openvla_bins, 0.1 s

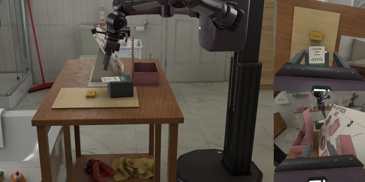R -94 -305 2063, 3 63 -78, -100 1 -3, 50. L -147 -123 1626, -25 93 29, -9 -32 94, 97. Base. Camera 1356, 0 -95 -32

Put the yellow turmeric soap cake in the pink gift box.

128 128 128 128 128 128 115 115 142 126 128 128 128 225 128 128 128
